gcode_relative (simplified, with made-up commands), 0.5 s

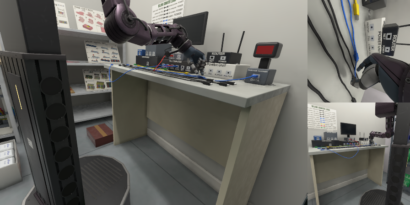R 356 -436 883, -31 -57 -76, 94 -32 -14, 15, tips 13 20 105, 13 59 105, 5 36 62, -8 34 55, -18 33 50. Base. Camera -288 -626 939, 79 52 -31, 57 -82 6

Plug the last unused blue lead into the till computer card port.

G91 G1 X12.5 Y-10.8 Z-11.7 A0.1 B0.6 C0.0 S14.8
